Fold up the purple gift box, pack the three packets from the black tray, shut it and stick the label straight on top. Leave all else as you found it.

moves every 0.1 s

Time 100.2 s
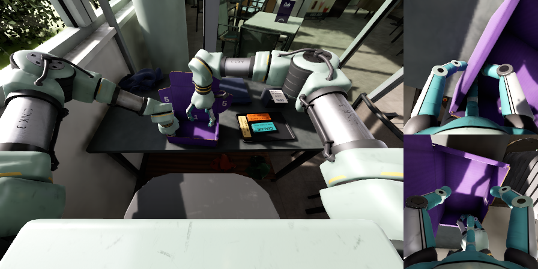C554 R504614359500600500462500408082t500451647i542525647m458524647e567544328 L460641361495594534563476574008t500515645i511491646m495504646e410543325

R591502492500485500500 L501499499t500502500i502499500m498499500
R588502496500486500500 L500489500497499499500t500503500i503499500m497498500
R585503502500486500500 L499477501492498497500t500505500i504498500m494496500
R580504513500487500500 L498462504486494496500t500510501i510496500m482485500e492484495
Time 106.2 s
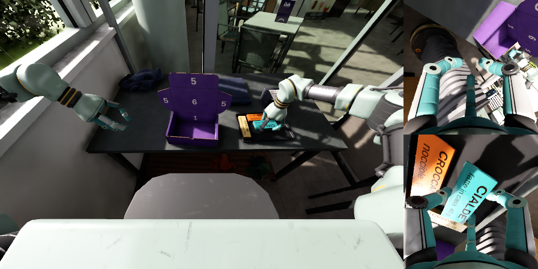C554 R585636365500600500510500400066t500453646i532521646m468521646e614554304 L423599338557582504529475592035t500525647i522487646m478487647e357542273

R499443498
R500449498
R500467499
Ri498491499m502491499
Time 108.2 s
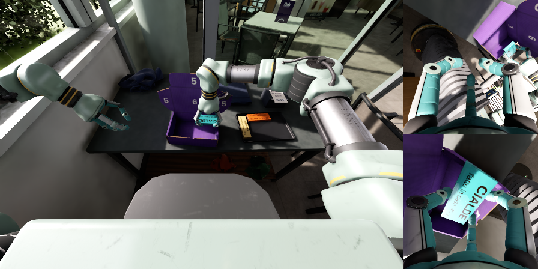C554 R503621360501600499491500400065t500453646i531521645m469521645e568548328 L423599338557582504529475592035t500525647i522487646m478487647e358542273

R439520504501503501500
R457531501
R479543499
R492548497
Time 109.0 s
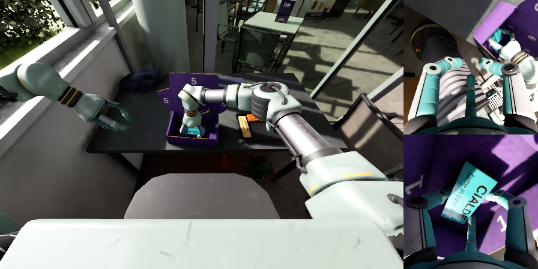C554 R488644360500600500489500401066t500452647i531521646m469521645e548564328 L424599338557582504529475592035t500525647i522487646m478487647e358542273

Rt500498500i502501500m498501500
Rt500498500i503501500m497501500
Rt500497500i504502500m496502500
Rt500494500i511504501m489504501
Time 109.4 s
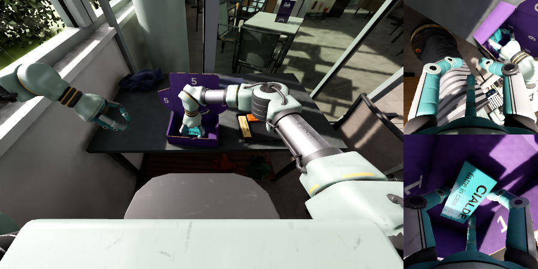C554 R488644360500600500489500401074t500449647i534523646m466523646e548565328 L424599338557582504529475592035t500525647i522487646m478487647e358542273

Rt500495500i511503501
Rt500499500m492502501
Rt500503500
R501495499t500504500
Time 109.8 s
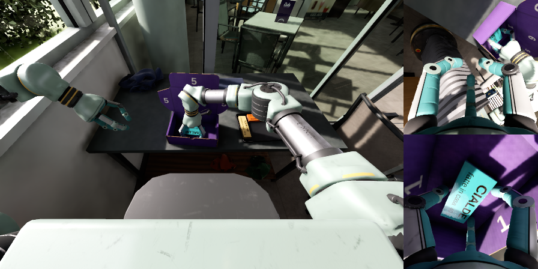C554 R488644360500600500489500401087t500447647i544526647m456526647e548565328 L424599338558582504529475592035t500525647i522487646m478487647e358542273

R501475500
R503454502t500501500i500499500m500499500
R510442502t500501500
R522446499500499500500
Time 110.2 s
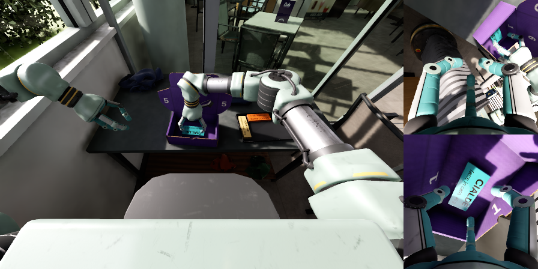C554 R490629361500600501489501401086t500449647i544525647m456525647e550556329 L424599338558582504529475592035t500525647i522487646m478487647e358542273

R542458496499498500500
R561470494499497500500
R577481491499496500500
R585486490500496500500
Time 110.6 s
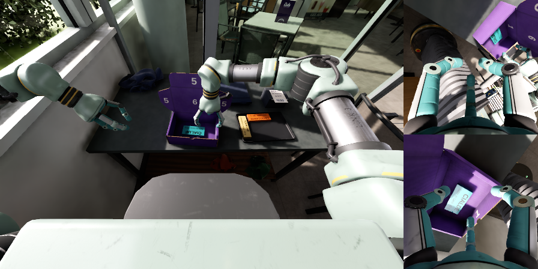C554 R511619359500600500493500400086t500449647i544525647m456525647e570547328 L424599338558582504529475592035t500525647i522487646m478487647e358542273

R587489491500495500500
R586491496500495500500
R584495505500496499500
R581498515499496499500
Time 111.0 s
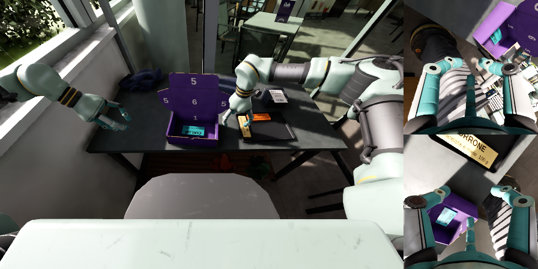C554 R541616359500600501498501400086t500449647i544525647m456525647e595543318 L423599338558582504529475592035t500525647i522487646m478487647e358542273

R577502529499496499500
R574506539500496500500
R572509548500497500500
R569509550500497500500
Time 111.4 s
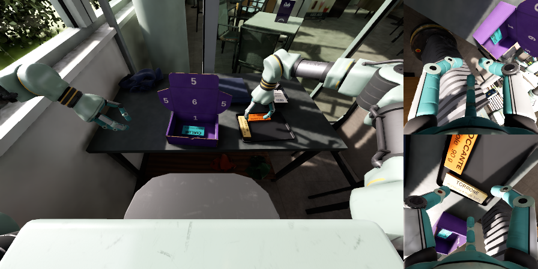C554 R568619373500600500503500400086t500449647i544525647m456525647e604544313 L423599339557582504529475592035t500525647i522487646m478487647e358542273

R559508544
R546505535501498499500
R526503520501498499500
R512500508
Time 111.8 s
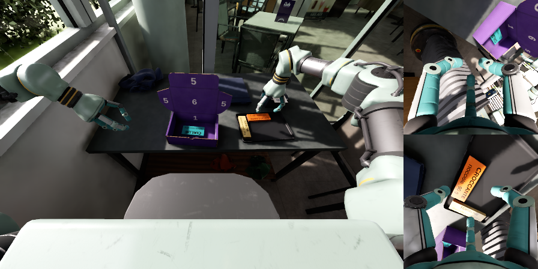C554 R583621384500600500505500400086t500449647i544525647m456525647e599547316 L423599338557582504529475592035t500525647i522487646m478487647e358542273

R502499500
hold
hold
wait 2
R500499499
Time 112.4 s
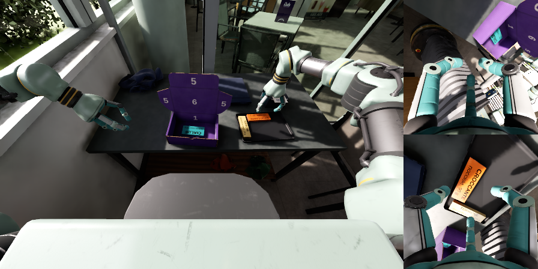C554 R583621384500600500505500400086t500449647i544525647m456525647e599547316 L423599338557582504529475592035t500525647i522487646m478487647e358542273

R500500500
hold
R500499499
hold
hold
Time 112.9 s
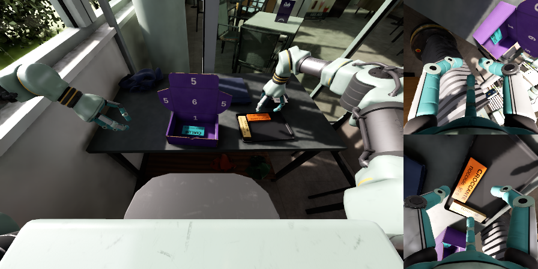C554 R583621385500600500505500400086t500449647i544525647m456525647e598547316 L423599338557582504529475592035t500525647i522487646m478487647e358542273

R501515496
R501530493
R501542492
R501539494
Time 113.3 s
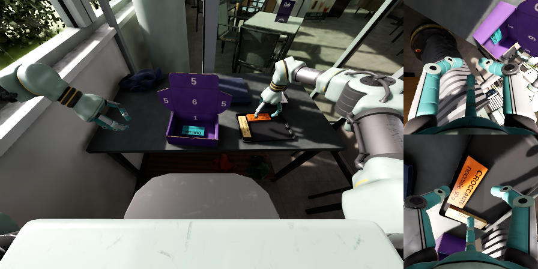C554 R583632383500600500505500400086t500449647i544525647m456525647e599552316 L423599338557582504529475592035t500525647i522487646m478487647e358542273

R501534496
R500527498
R500517498
R500509499
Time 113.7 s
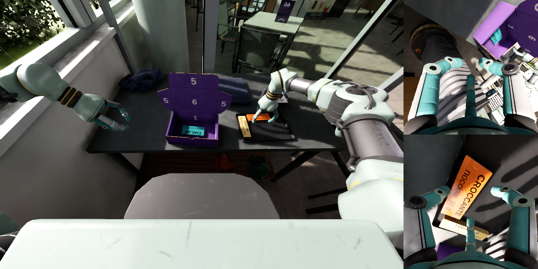C554 R583641383500600500505500400085t500449647i544525647m456525647e597559316 L423599338557582504529475592035t500525647i522487646m478487647e358542273

hold
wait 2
Rt500499500
hold
R501501497
